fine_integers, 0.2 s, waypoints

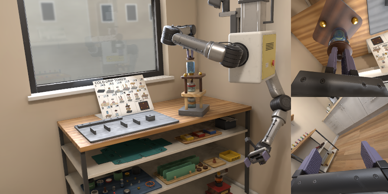R -98 238 682, -7 100 5, 85 8 -52, 94. L 450 -72 1210, 0 -1 -100, 83 56 0, 14. Base. Camera -512 1635 1344, 62 -76 -21, -78 -62 -6
-9753,23778,68156,-13437,-8142,-7569,9400,44971,-7222,120959,14666,27699,-141,1445,0,0,0

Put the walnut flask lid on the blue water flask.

-9752,23781,68159,-13438,-8142,-7570,9400,44999,-7329,120459,14694,27752,-41,0,19,-7,0
